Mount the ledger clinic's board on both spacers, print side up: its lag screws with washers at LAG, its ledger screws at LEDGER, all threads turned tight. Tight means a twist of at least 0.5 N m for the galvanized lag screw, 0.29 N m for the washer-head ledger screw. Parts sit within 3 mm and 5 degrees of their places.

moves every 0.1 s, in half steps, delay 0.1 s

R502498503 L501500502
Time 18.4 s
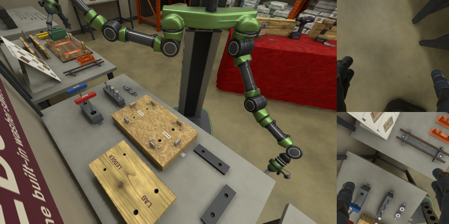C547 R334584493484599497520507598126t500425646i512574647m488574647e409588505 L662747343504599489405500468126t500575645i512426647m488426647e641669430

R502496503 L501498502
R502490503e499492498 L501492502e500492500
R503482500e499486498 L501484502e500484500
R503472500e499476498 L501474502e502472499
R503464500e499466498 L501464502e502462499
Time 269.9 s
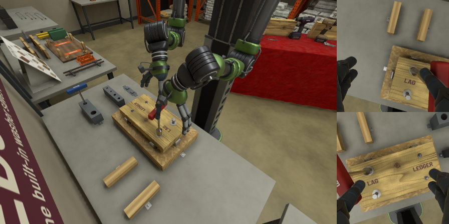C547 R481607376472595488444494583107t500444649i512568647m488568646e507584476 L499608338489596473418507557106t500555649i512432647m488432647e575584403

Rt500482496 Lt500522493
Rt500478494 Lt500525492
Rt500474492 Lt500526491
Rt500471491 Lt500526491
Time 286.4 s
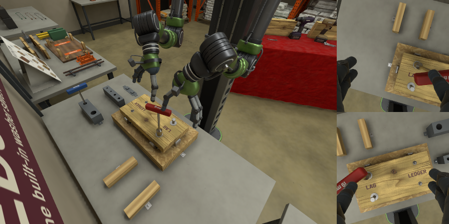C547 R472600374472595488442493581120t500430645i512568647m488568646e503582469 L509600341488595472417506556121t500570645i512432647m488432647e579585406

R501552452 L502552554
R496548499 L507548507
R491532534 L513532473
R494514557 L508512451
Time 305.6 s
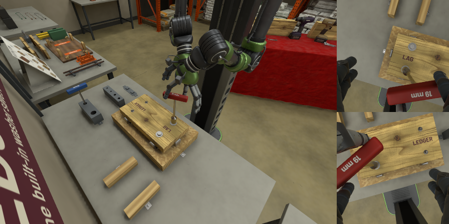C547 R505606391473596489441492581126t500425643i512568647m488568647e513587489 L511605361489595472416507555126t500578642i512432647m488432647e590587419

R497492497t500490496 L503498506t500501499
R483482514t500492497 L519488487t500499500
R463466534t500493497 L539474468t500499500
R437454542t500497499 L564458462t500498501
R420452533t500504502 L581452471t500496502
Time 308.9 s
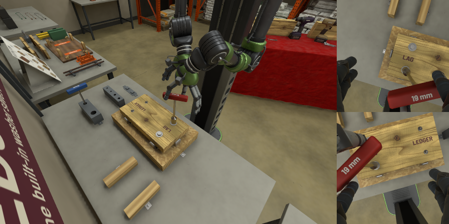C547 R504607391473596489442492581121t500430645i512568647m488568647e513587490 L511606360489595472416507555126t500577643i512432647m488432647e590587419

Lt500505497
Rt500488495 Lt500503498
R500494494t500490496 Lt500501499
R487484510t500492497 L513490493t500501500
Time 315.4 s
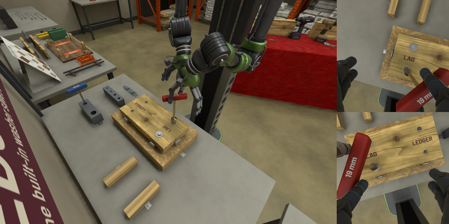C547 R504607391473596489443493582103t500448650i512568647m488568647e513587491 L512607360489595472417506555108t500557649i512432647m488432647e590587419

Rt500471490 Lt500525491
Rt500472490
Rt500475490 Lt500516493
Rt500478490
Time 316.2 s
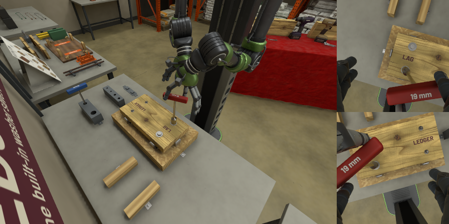C547 R505608391473596489441492581126t500424642i512568647m488568647e513587490 L511607361489595472417507555126t500578642i512432647m488432647e591587420

R489486508t500492497 L513490496t500499500
R470472529t500494497 L530476473t500499500
R443456539t500496498 L556462462t500498501
R422450537t500501500 L578452465t500497502
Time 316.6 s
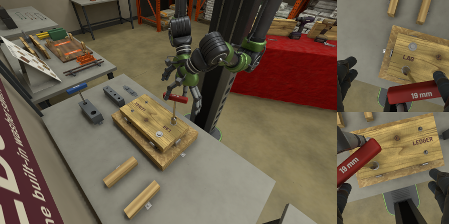C547 R503606392473596489441493581126t500420641i512568647m488568647e513587491 L512606360489596472417506555126t500577642i512432647m488432647e590587419

R416456512t500509504 L586456494t500494503
R420468475t500511505 L583468531t500494502
R447486437t500510504 L556486568
R485504405 L516504599
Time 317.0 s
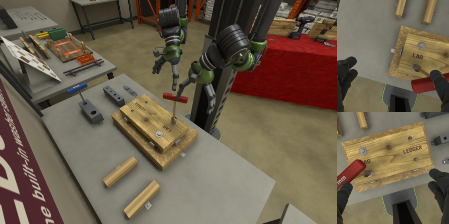C547 R491600394473596488442494581126t500425643i512568647m488568647e511587490 L524600357488595472418506556122t500571645i512432647m488432647e592587421

R511526411 L490526593
R515548441 L488548562
R502550484 L503552520
R486536522 L519538485
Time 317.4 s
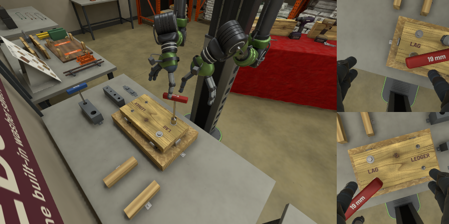C547 R490602381473596489443493582121t500430645i512568647m488568647e509585479 L525602369489595472418507556120t500569645i512432647m488432647e601586430

R481518549 L522518459
R487506563 L515506444
R502502568 L498502438
R522504568t500503501 L478500435t500498501
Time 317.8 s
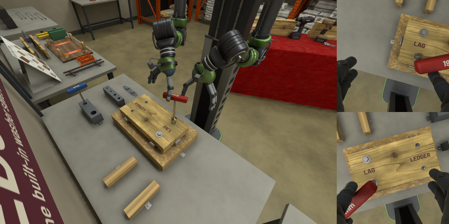C547 R488607385473595488443494582123t500428645i512568647m488568647e510586484 L528607366489596473418506557122t500571644i512432647m488432647e601586431

R543504564t500508503 L458498437t500495502
R562504552t500510503 L441498448t500494503
R572506533t500510503 L430500468t500495502
R575506511 L424498493t500502500
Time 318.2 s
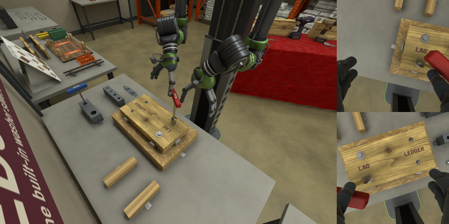C547 R491607394472595488446495584120t500431645i512568647m488568647e512587493 L525608358488596474420506560115t500565647i512432647m488432647e594587424

R574504487t500498500 L429498519t500508498
R565504467t500493499 L440498539t500513497
R553502462t500488497 L456500543t500517496
R534502469t500483496 L471502536t500521494
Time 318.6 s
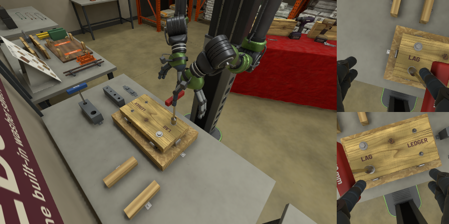C547 R500607394473595488444494583105t500445649i512568647m488568647e513587494 L515607357489596473418507557105t500555649i512432647m488432647e591587419

Rt500479494 Lt500524493
Rt500475493 Lt500525491
Rt500472491 Lt500526491
Rt500471490 Lt500524490
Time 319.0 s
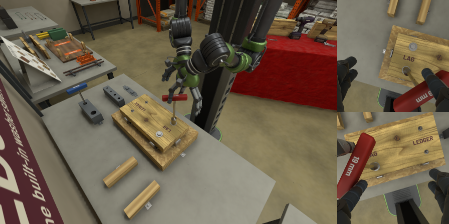C547 R504608390473596489443493582106t500445649i512568647m488568647e513587491 L512607360488595472417506555112t500561648i512432647m488432647e591587420

Rt500473490 L497500514t500520491
Rt500475490
Rt500478491
Lt500508496
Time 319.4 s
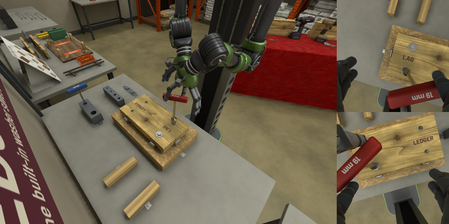C547 R504608391473596489442492581121t500430645i512568647m488568647e513587490 L511608360489595472416506555126t500577643i512432647m488432647e591587420

Lt500505498
Rt500488494 Lt500502499
R499494496t500490495 L501498507t500501500
R483482514t500491496 L517486489t500499500
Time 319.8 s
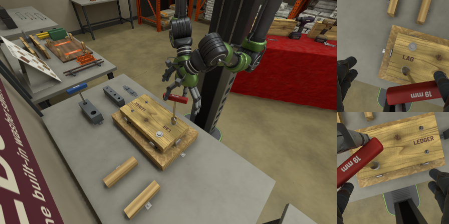C547 R505608391473596489441492581126t500424643i512568647m488568647e513587490 L511608361489595472417506555126t500577642i512432647m488432647e591587420

R463468534t500493497 L537472469t500499501
R439454540t500496498 L561458462t500497501
R426452536t500503501 L577452470t500495502
R421460508t500510504 L582460498t500494502
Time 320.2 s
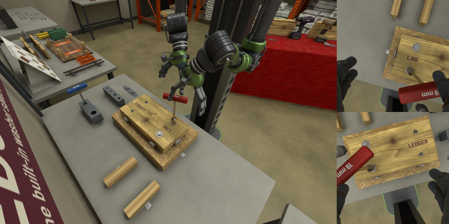C547 R499604394473596488442494581126t500418640i512568647m488568647e513587492 L517604356489595473417506556126t500576643i512432647m488432647e590587419

R427472474t500511505 L576472532t500495502
R453490434t500509504 L547492571
R483508405 L517510598t500498501
R502532417 L500534586
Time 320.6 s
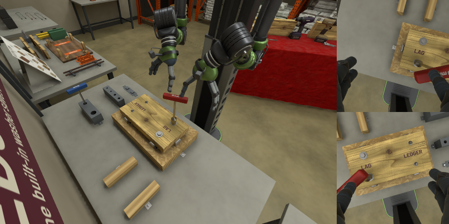C547 R489600390473596488442494581122t500429645i512568647m488568647e511586487 L527600361489595472418506556121t500570645i512432647m488432647e594587424

R505552451 L498552552
R497548497t500501500 L507548507
R487532532 L516532473
R490514555 L513512453
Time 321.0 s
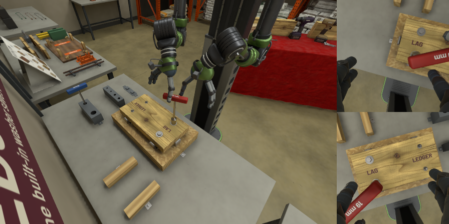C547 R489606382473596489443493582120t500431645i512568647m488568647e510585480 L527607368489595472418507556120t500569646i512432647m488432647e602586431

R498504564 L502504442
R516502565 L485500439
R533502565t500507503 L467498437t500495501
R553504554t500509503 L450498446t500494502
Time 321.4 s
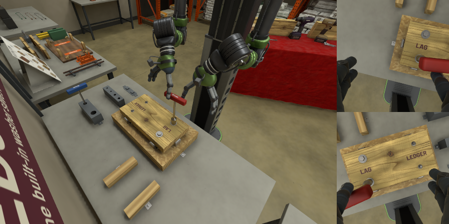C547 R488607390472595488445494583126t500424643i512568647m488568647e511586488 L528608361488596474420506559124t500573644i512432647m488432647e599587429

R566504542t500510503 L435498460t500494502
R573506523t500508502 L427496479
R578508502 L426496502t500507498
R574506481t500495499 L435496525t500514497
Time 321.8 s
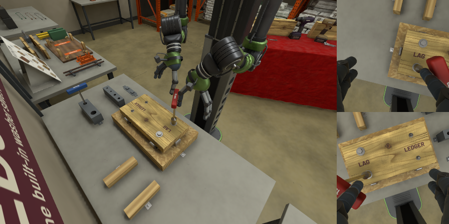C547 R495607395472595488446495584109t500442648i512568647m488568647e513587494 L520608356489596474420507559105t500554649i512432647m488432647e592587421

R567506465t500488498 L444498540t500519495
R548506467t500482496 L457500542t500525494
R531506475t500474494 Lt500531492
Rt500469492 Lt500534490
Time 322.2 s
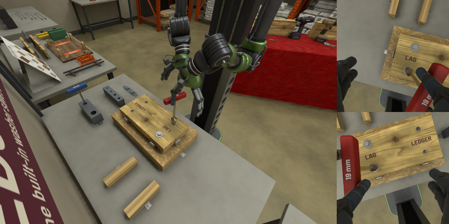C547 R503607391473595488444495583100t500451650i512568647m488568647e513587492 L513607359488595472417506556102t500551650i512432647m488432647e591587419

Rt500468491 Lt500534488
Rt500465489 Lt500535486
Rt500463487 Lt500534486
Rt500467486 Lt500529486
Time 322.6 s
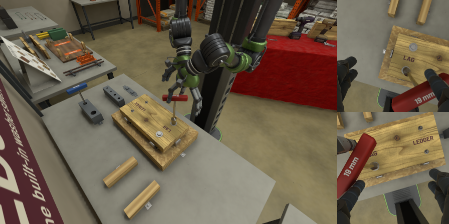C547 R504608391473596489443493582112t500439648i512568647m488568647e513587491 L512608360488595472416506555119t500568646i512432647m488432647e591587420

Rt500470486
Lt500515492
Lt500508495
Rt500485492 Lt500504498
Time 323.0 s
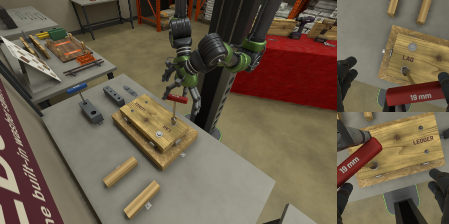C547 R504608391473596489441492581126t500422642i512568647m488568647e513587491 L511608360489595472416507554126t500584639i512432647m488432647e591587420

R500494492t500489494 Lt500501500
R494490497t500491496 L504496504t500498501
R480478517t500493497 L521484485t500496502
R459464535t500495498 L544470465t500494503
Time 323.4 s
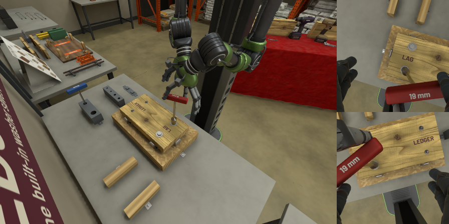C547 R504608391473596489441492580126t500420641i512568647m488568647e513587490 L511607360489595472416506554126t500582640i512432647m488432647e591587420

R436452540t500499500 L567456463t500492503
R423452530t500505502 L579452473t500491504
R421462502t500511505 L581460505t500492503
R431476467t500513505 L572476539
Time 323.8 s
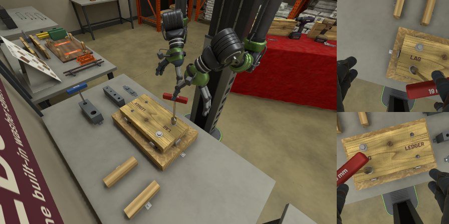C547 R495602395473596488442494581126t500419641i512568647m488568647e512587493 L520602355488595473418506556124t500573644i512432647m488432647e591587419

R460496427t500510504 L543496578
R488514405t500506502 L514514598
R502536422 L501538581
R503552460 L501552544
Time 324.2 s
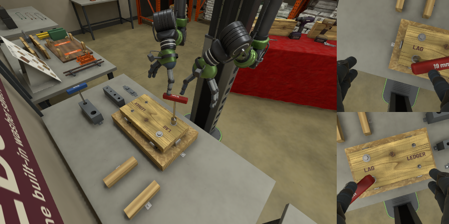C547 R488601385473596488442494582121t500430645i512568647m488568647e510586483 L527601366489595472418507556121t500570645i512432647m488432647e597587427

R494544506 L510546499
R487528538 L514528469
R489512558 L509512449
R501502564 L498502441
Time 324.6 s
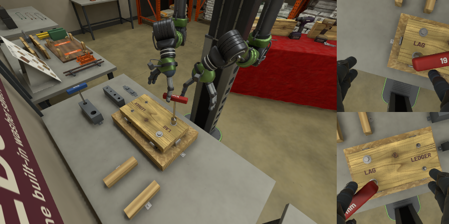C547 R488607385473596488442494582121t500430645i512568647m488568647e510586482 L528607366489595472418507556121t500570645i512432647m488432647e602586432

R521502564 L479500439
R539502563t500508503 L462498439t500494502
R557504553t500510504 L445498450
R569504539t500510503 L433498462t500494502
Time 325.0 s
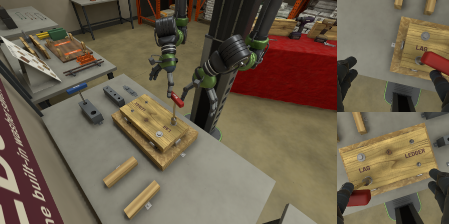C547 R489607392472595488446495584125t500426644i512568647m488568647e511587490 L526608359488596475421506561121t500570645i512432647m488432647e596587426

R575506519t500508502 L427498485
R576506498t500501500 L426496508t500508498
R572506477t500494499 L436496529t500515497
R563504464t500488497 L449496542t500520495
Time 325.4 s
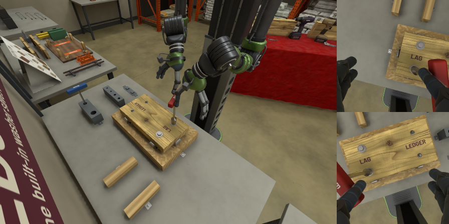C547 R498607394472595488446495584105t500446649i512568647m488568647e513587495 L517608356489596473419507558103t500552649i512432647m488432647e591587420

R544504468t500481496 L460500539t500526494
R527504476t500475494 Lt500530492
Rt500470492 L483504525t500534490
Rt500468490 Lt500534488
